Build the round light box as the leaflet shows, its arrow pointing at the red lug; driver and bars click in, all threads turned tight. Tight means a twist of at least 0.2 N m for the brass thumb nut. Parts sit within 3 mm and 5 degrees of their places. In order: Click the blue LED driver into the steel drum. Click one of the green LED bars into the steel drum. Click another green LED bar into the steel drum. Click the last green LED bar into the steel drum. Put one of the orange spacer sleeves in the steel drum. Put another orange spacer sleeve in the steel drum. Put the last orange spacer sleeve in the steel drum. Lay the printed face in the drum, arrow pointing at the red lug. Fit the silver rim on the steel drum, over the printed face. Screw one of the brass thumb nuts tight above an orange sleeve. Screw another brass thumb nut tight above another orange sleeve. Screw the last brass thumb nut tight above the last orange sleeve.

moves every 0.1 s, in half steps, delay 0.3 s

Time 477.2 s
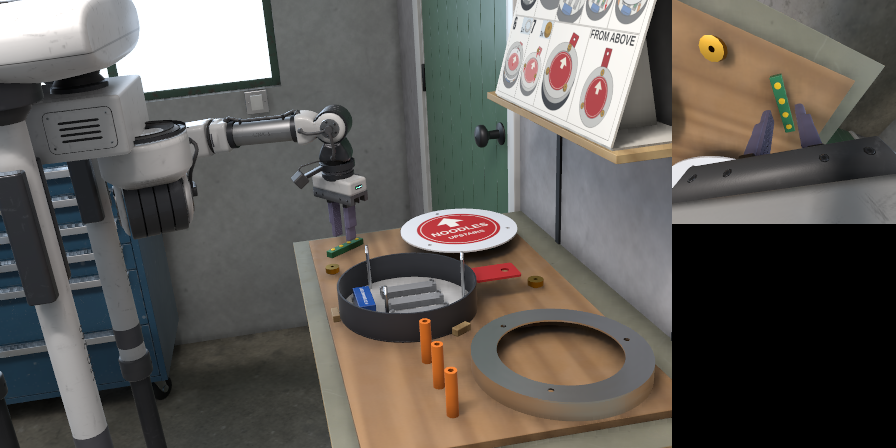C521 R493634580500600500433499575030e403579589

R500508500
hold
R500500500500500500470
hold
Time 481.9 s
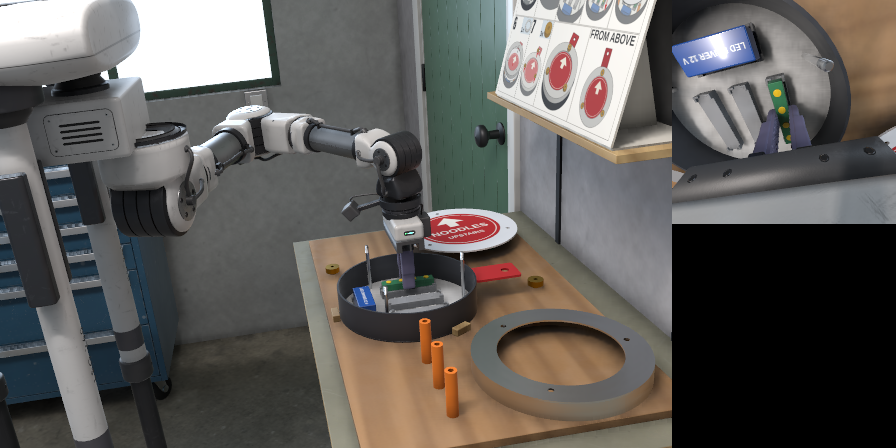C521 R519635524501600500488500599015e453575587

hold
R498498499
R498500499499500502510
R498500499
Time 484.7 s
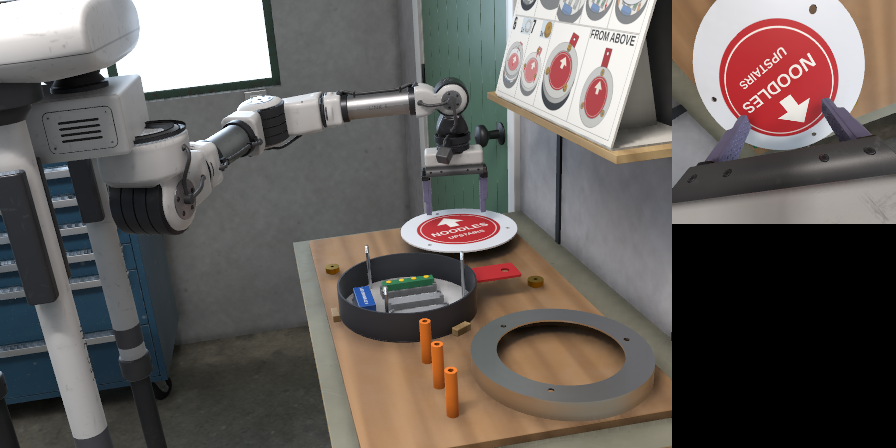C521 R551626582501600500401501512096e460571584

hold
R500516500
R500534500e502512501
R498536499502500501500e502512501
R500526500e497508501
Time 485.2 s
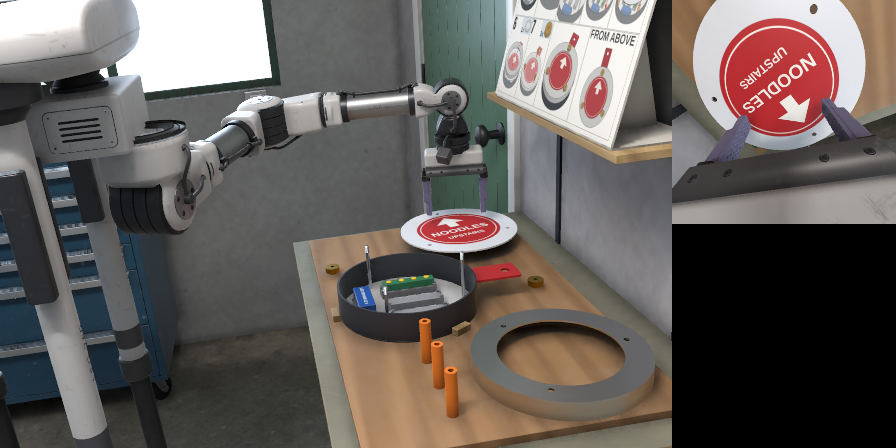C521 R551626582501600500401501513096e459571584

R500514500
R498504499500502500500
R497504494499518502500
R494504490499536502500
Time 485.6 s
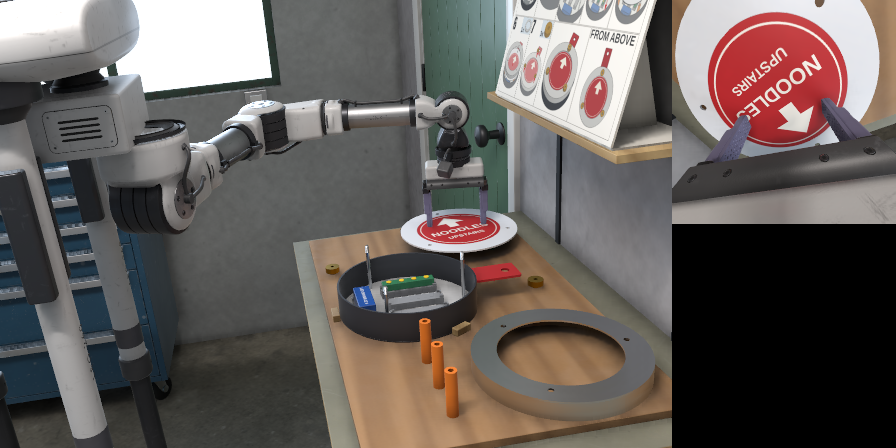C521 R551632582501600501401501513096e460573584

R492504486499554502500
R489504483499566502500e494500503
R487504479499572502500e491498504
R487504479502574501500e491502504
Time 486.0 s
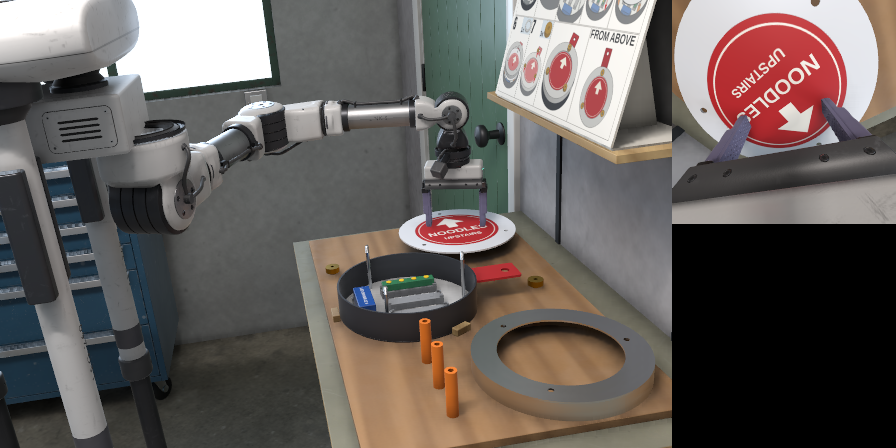C521 R550632580500600501404500530096e459574584

R487504479502574501500e494502503
R487504482501572503500e489500503
R488504484501558503500
R491504488501542503500
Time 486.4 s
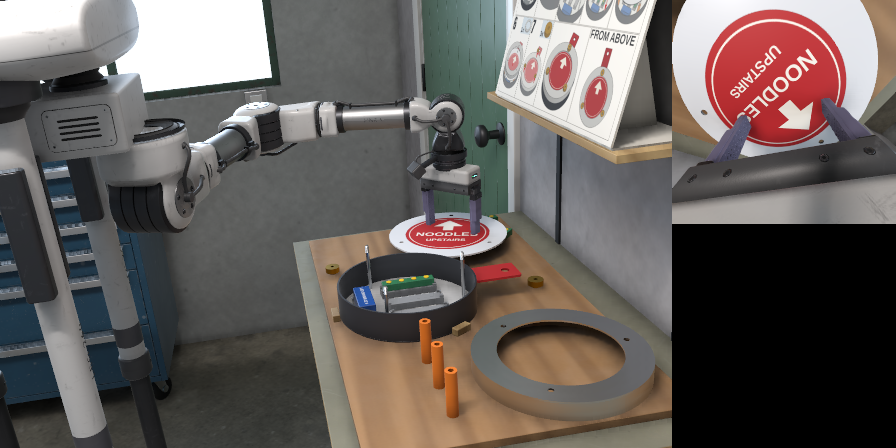C521 R548632576501600501432500573096e457574585

R495504493501524503500
hold
hold
R500496500
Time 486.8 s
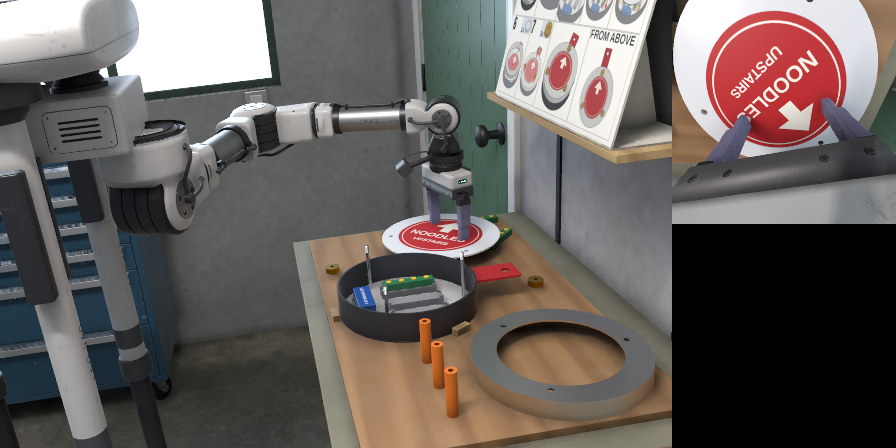C521 R546632573501600500463500593096e455574586

R500490500500498500460
R504478505500486500460
R506474510500468500460
R514482517502438501500e513482493
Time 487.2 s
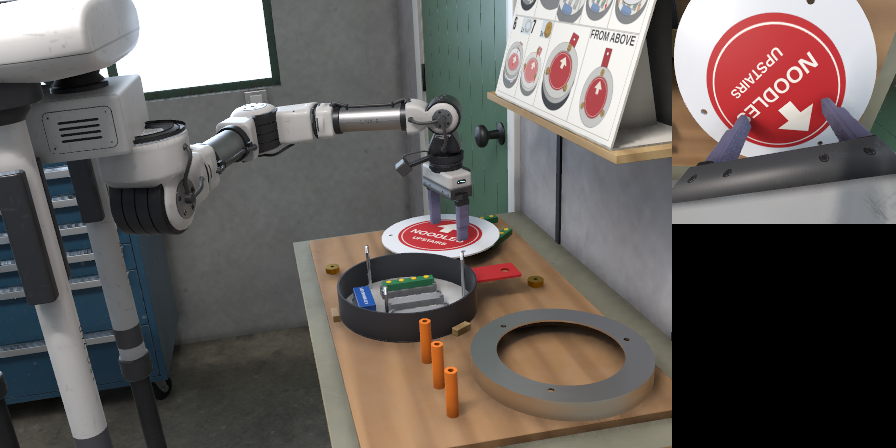C521 R545632573500600500465500594096e456574586

R519496524500412500460e516484493
R523500529499398497460
R524500531500394496468
R525500530500392491500e504500497
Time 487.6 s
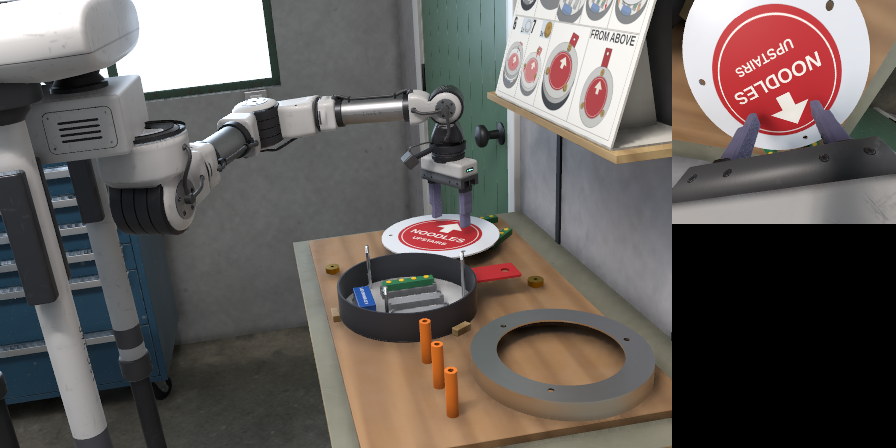C521 R548628576500600500436499577062e457572585

R523500529498392487500e497498501
R522500530494392485500e496502503
R524502531493392484500e499504502
R524500531490392485500e495502502
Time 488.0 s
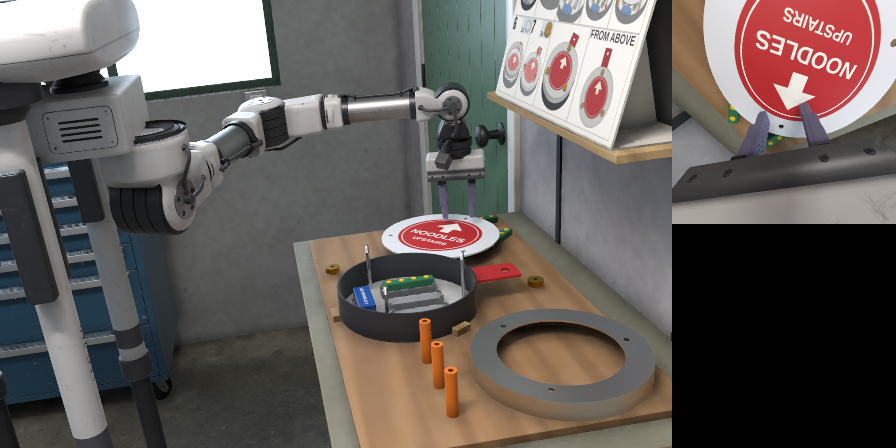C521 R553628582504600501400504509035e460571584

R522500530487392486500e495504502
R522498530487392491500e506502497
R523500529484394496500e521502491
R523502529484396500500e536500485
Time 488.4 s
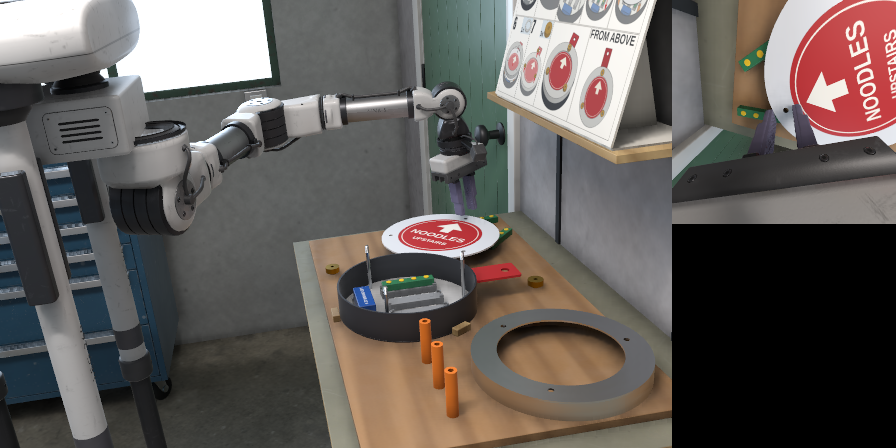C521 R558628589514599501425511435024e459572584

R522504526486404504500e540502481
R514510519490428506500e535504483
R509516512494456503500
R503512506498478504500
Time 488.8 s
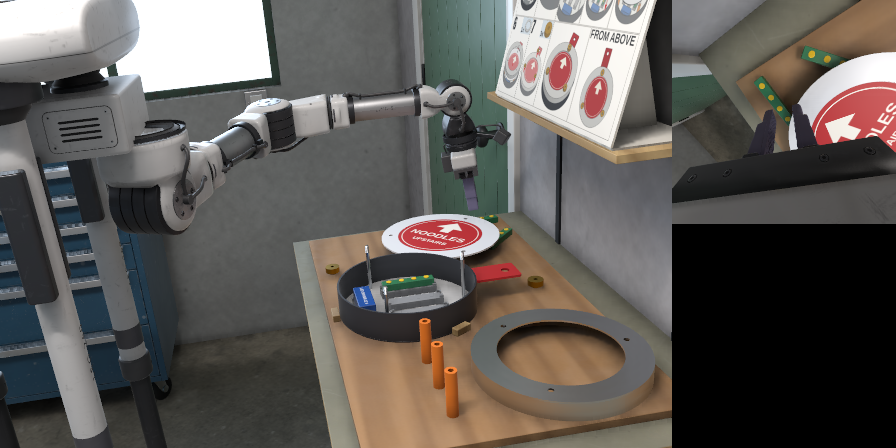C521 R563628595514599501492502400024e463572583

R502504501
hold
hold
R501502503500498500500
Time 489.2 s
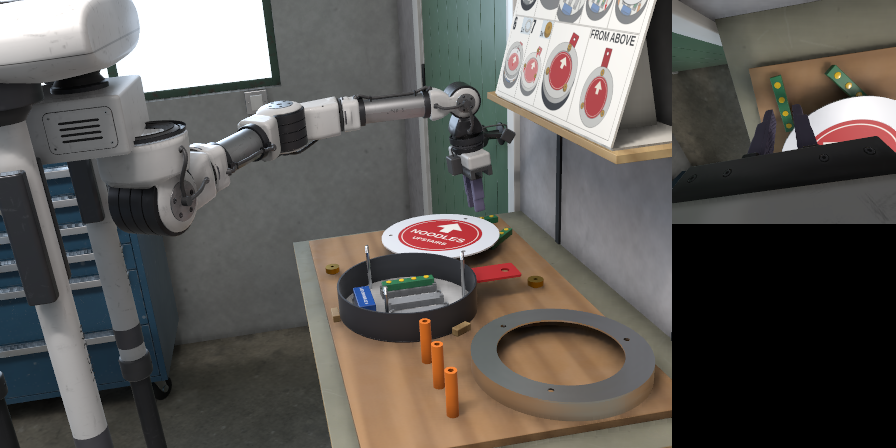C521 R564630597511599501522498402024e469573580

R500504504500494500500
R501520503
R500538500499498502500
R500542500498500512500
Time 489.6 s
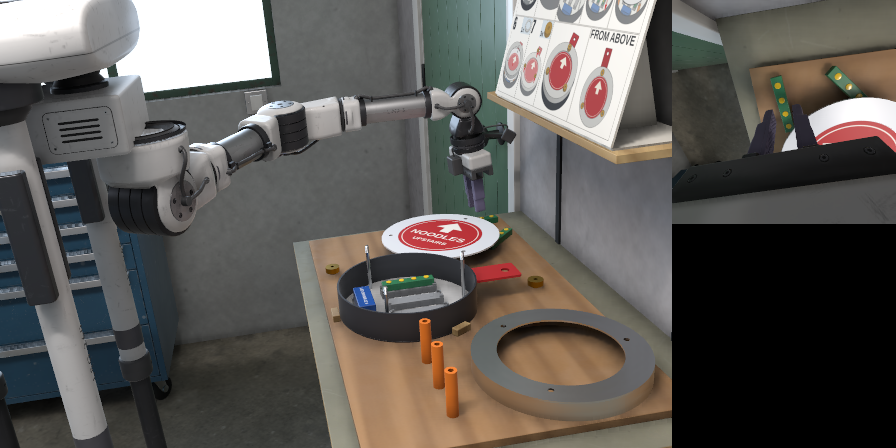C521 R565630597511599501523499403024e469573580

R500534500497500521500
R501518498498500515500
hold
hold
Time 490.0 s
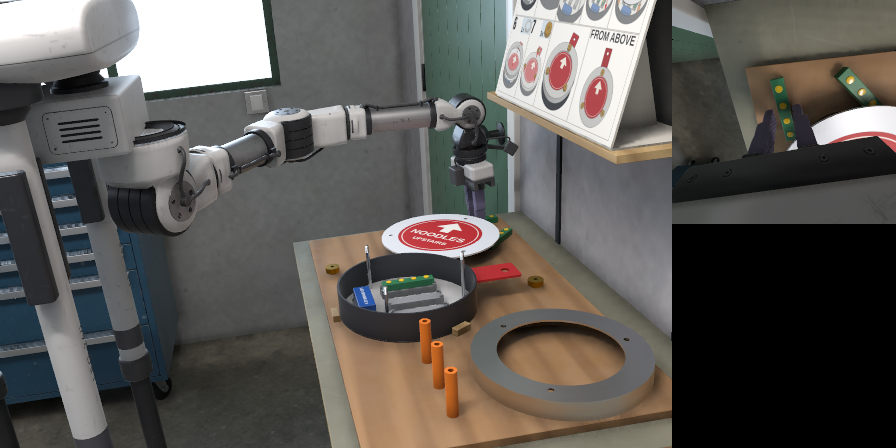C521 R564637598505600500524499403024e472577578

R500498500500500500476
R500500500
hold
hold
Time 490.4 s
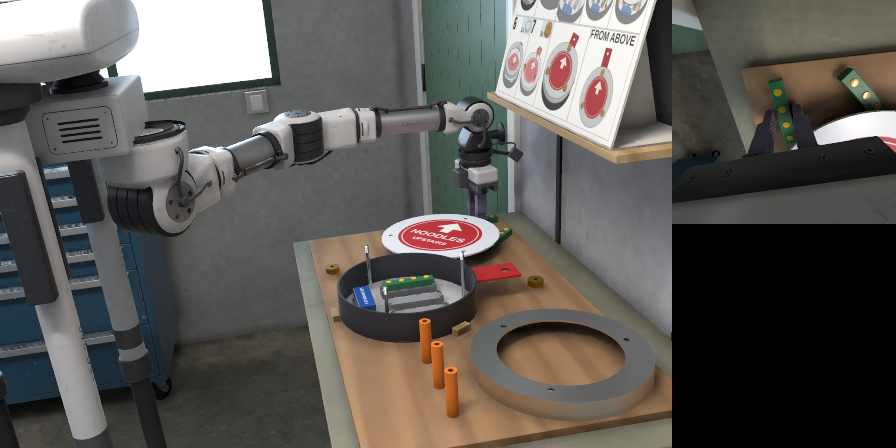C521 R564639598501600500525500403024e476578575

R500500500
hold
hold
hold
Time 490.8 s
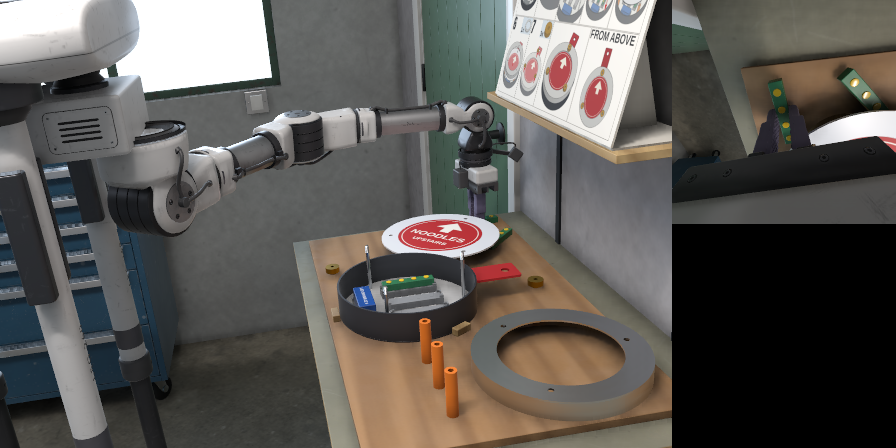C521 R565639598500600500524500403015e477578575

R510484510500500496500
R517464519500500491500
R511426513502500492500e496460500
R501402498502500492500e482446508
R488414475502502483500e445456534
R475446454502504476500e406474551
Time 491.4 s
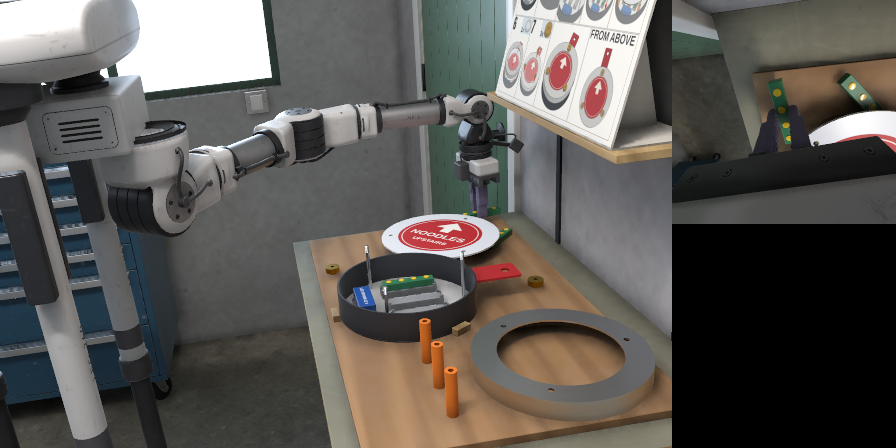C521 R567634600504600500524499403015e477577575

R466464438503504479500
R454480413500504500500
R445494392496504523500e486476501
R443500384495504529500e506478494
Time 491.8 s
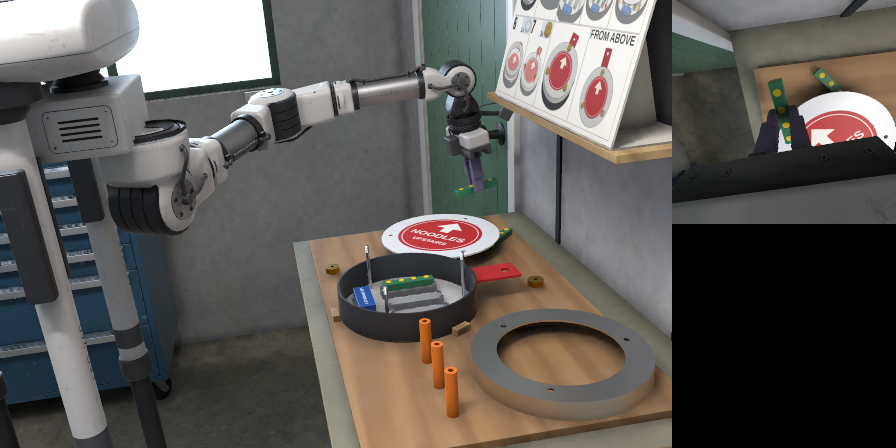C521 R563618594517599502523498403015e466567581

R440500385495504525500e502484496
R439500387497504514500e487486502
R441500387497506505500e482484504
R442502386
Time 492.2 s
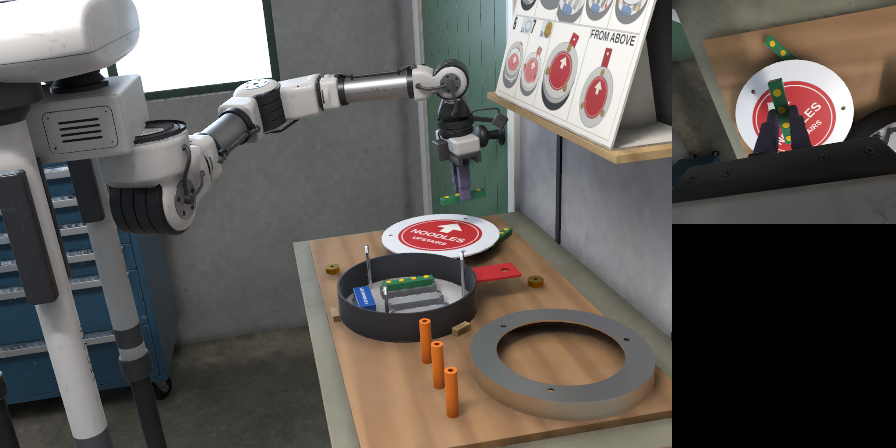C521 R552616571505600501520500402015e459563583

R442500386499504502500
R442500386499504502500e496488500
R442502386497506501500e502486496
R441504387498506499500e511488492
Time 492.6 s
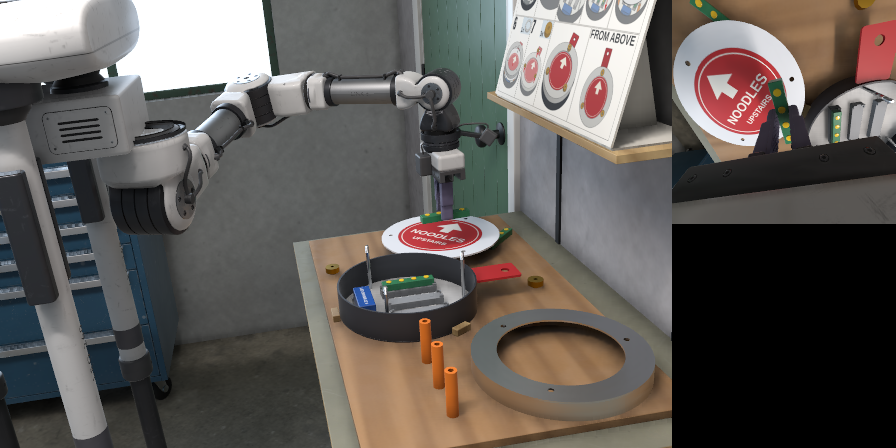C521 R539616548501600500517500401015e456560584

R445512392e522494489
R455534411499504502500e528506490
R468556434e529520493
R482564463e519526499
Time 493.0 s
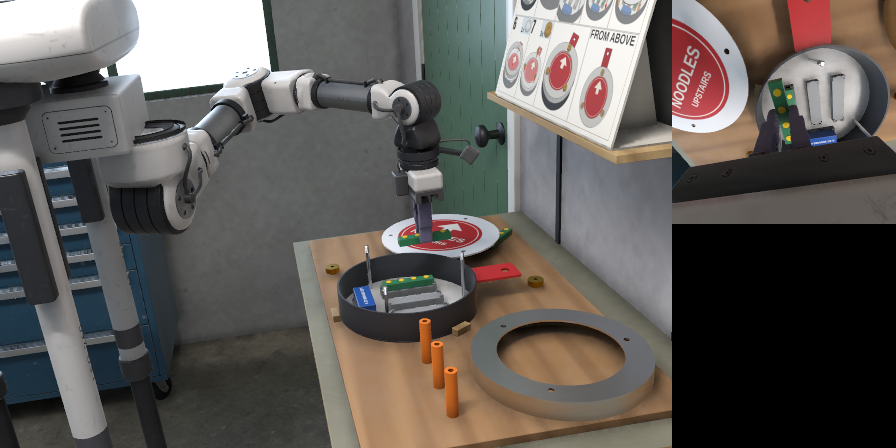C521 R526616525501600500513500401015e456557583

R491556484e511526501
R497532496e503516504
hold
hold
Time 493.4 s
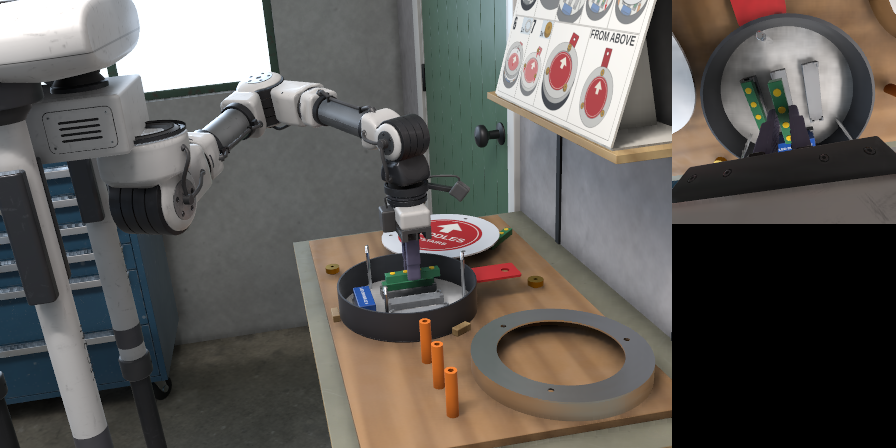C521 R521628513500600500512500401015e462560581

hold
R502512501500502500500
R503522499
R503524499
R502520501
